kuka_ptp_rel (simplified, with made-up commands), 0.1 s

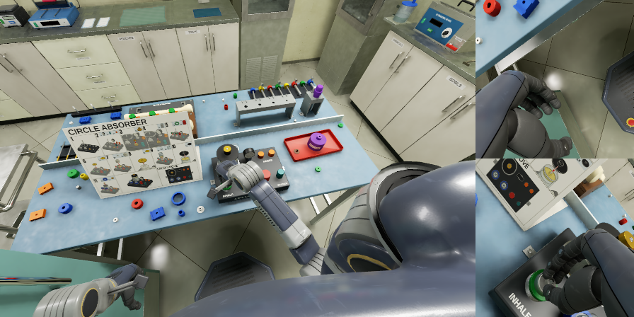R joints -31 -4 10 106 -3 -65 7, 420 -77 87, 0 1 -100, 97 26 0, 5, tips 14 35 124, 23 54 125, 6 56 125, -10 42 59, -21 41 54. L joints -26 -51 26 133 19 -76 7, 157 252 93, -47 0 -88, -88 0 47, 40, tips 15 -19 124, 21 -74 125, 4 -74 126, -12 -75 122, -27 -77 109. Torso joints 739. Base. Head -18 56. Camera 98 -21 738, 53 -17 -83, -31 -95 0

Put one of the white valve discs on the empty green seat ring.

R: PTP_REL {A1 -0.08, A2 0.14, A3 -0.11, A4 0.01, A5 -0.49, A6 -0.30, A7 0.39}
R: GRIP(5.6)
R: SET_thumb({thumb_x -0.5, thumb_y -2.1, thumb_z 0.1})
R: SET_index({index_x 0.0, index_y 1.5, index_z 0.0})
R: SET_middle({middle_x 0.0, middle_y 1.5, middle_z 0.0})
L: GRIP(40.3)
